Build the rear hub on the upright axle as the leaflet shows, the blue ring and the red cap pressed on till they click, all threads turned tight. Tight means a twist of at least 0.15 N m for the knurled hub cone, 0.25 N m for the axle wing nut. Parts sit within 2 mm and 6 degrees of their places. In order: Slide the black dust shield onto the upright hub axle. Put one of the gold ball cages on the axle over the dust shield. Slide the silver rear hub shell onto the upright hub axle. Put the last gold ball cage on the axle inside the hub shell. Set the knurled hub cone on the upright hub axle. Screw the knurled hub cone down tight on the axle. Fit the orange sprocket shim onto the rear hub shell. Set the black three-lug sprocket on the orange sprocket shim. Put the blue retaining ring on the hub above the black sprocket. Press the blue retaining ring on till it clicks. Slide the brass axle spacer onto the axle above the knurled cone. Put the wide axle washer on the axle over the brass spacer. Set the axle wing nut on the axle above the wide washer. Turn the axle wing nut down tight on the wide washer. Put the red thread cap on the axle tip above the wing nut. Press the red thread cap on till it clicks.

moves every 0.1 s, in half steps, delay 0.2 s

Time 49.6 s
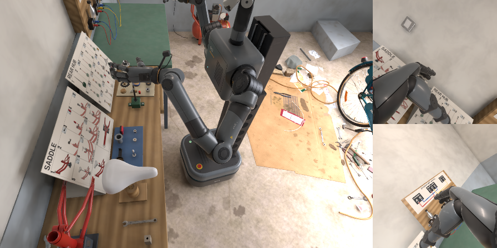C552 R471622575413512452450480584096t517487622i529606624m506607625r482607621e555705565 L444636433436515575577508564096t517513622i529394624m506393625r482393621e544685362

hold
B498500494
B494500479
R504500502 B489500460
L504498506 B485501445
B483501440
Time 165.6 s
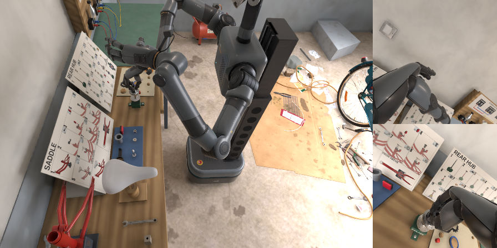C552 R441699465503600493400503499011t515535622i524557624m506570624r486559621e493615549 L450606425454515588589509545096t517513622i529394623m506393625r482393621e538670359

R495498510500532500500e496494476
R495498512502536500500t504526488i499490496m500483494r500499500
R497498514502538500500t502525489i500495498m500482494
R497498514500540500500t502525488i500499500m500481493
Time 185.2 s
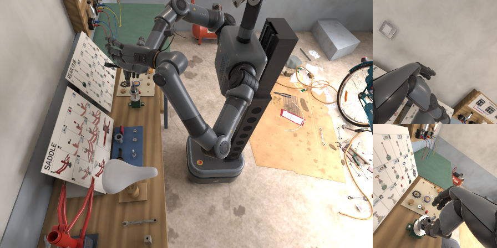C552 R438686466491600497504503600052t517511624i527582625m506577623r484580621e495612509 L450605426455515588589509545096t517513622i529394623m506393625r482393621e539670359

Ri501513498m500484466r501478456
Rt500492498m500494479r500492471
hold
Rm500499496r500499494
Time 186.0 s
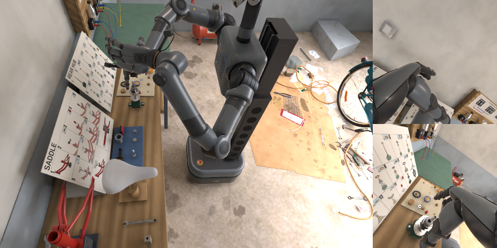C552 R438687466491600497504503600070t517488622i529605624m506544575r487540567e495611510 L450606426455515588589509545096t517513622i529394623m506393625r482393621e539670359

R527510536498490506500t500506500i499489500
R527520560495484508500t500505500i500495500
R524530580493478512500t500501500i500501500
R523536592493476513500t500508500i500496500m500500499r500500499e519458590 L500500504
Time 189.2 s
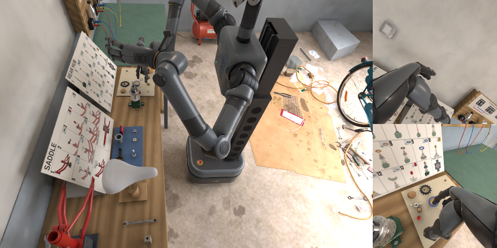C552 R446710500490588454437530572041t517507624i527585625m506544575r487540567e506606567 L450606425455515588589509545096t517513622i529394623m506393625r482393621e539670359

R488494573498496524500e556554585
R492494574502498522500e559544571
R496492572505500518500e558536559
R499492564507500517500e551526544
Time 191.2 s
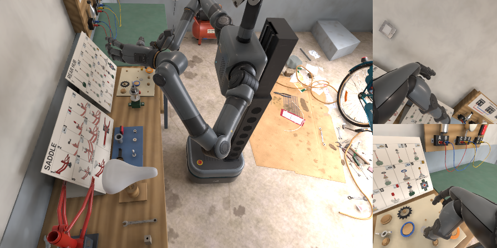C552 R442707530467584456428508569041t517507624i527585625m506544575r487540567e531632597 L450606426455515588589509545096t517513622i529394623m506393625r482393621e539670359

Re510532507
R500500498e510536507
Re511538509
Re512542507
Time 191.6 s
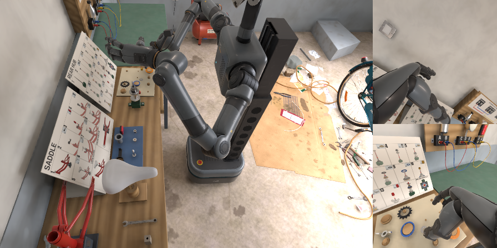C552 R442707529467584456428508569041t517507624i527585625m506544575r487540567e533639598 L450605426455515588589509545096t517513622i529394623m506393625r482393621e539670359

Re512544505 Le500500500
Re514550503
Re514552501
R500500498e516560499
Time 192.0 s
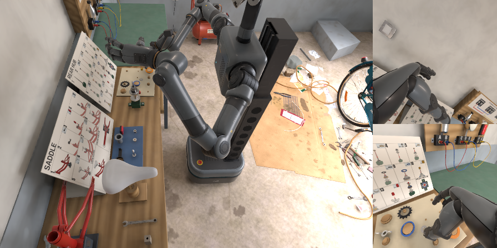C552 R442707530467584456428508569041t517507624i527585625m506544575r487540567e536648599 L450605426455515588589509545096t517513622i529394623m506393625r482393621e539670359

Re518568495
Re519576489
R500502498e519582483
Re520584477
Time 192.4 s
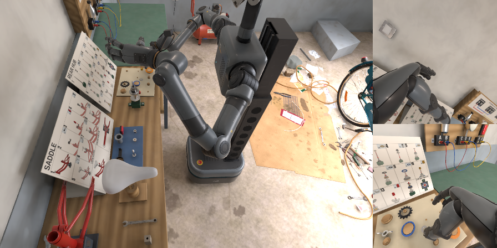C552 R442707530467584456428508569041t517507624i527585625m506544575r487540567e540663599 L450606426455515588589509545096t517513622i529394623m506393625r482393621e539670359

R500500498e523590468
Re521586463
R500500500e512554473
hold
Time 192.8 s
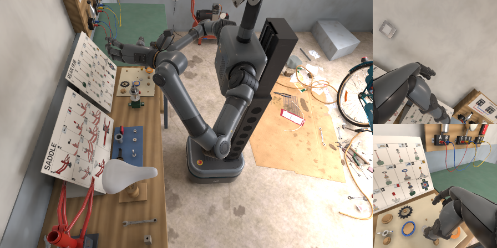C552 R442707530467584456428508569041t517507624i527585625m506544575r487540567e544681592 L450606426455515588589509545096t517513622i529394623m506393625r482393621e539670359

hold
hold
hold
R509498509500502500500
R521498518498504500500
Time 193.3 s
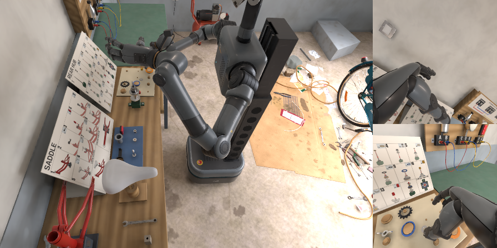C552 R442707530467584456428508569041t517507624i527585625m506544575r487540567e545683591 L450606426455515588589509545096t517513622i529394623m506393625r482393621e539670359

R530504528498508502500
R533516537498512504500
R533532543496514504500
R531544544496516504500
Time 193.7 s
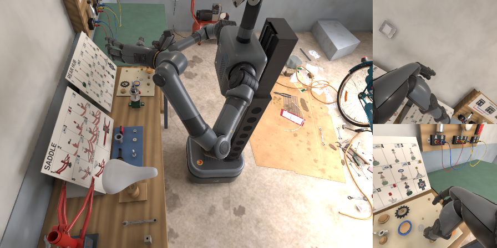C552 R447708534464583457431508572041t517507624i527585625m506544575r487540567e553682593 L450606426455515588589509545096t517513622i529394623m506393625r482393621e539670359

R525548538496518504500
R520548532498516504500e540512495
R514542525498512504500e529508494
R511534519498510502500
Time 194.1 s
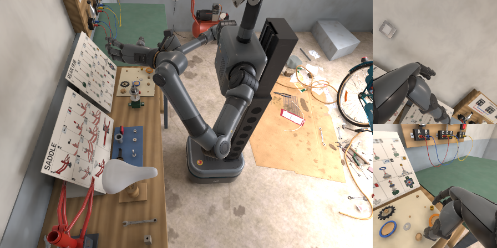C552 R452717543457580459441509580041t517507624i527585625m506544575r487540567e564685593 L450605426455515588589509545096t517513622i529394623m506393625r482393621e539670359

R505518508
R502508502
hold
hold
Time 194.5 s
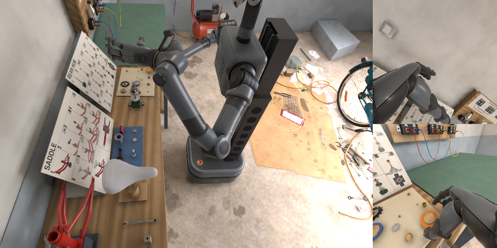C552 R454723547454579461445509583041t517507624i527585625m506544575r487540567e567686592 L450605426455515588589509545096t517513622i529394623m506393625r482393621e539670359

R496508502500502500500
R492516501
R490522497
R492524495500502500500
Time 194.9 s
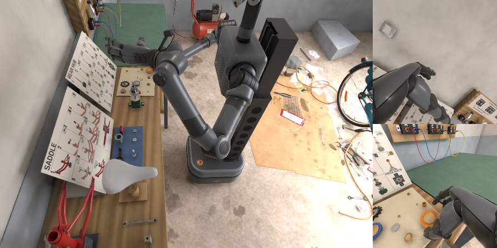C552 R453724547453579461446509583041t517507624i527585625m506544575r487540567e567687591 L450606426455515588589509545096t517513622i529394623m506393625r482393621e539670359

R492520495
R494514496
R498508498
hold
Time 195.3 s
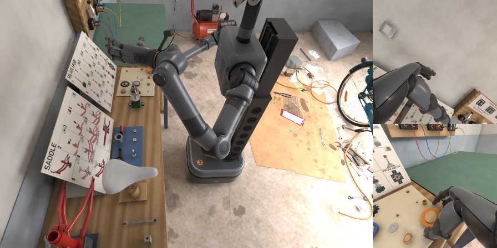C552 R452728546453579462446509584041t517507624i527585625m506544575r487540567e565690589 L450606426455515588589509545096t517513622i529394623m506393625r482393621e539670359

hold
R500500500
Rt500502500i500497500
Rt500504500i500495500
Ri500495500
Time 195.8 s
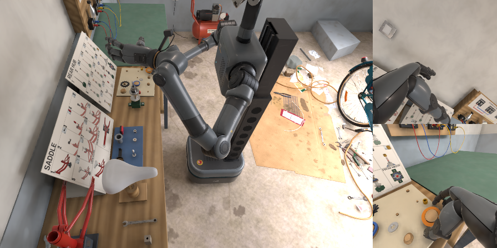C552 R451729546453579462446509584040t517507624i527585625m506544575r487540567e565690589 L450606426455515588589509545096t517513622i529394623m506393625r482393621e539670359

Rt500503500i500495500
Rt500503500i500495500
Ri500495500
Rt500503500i500495500
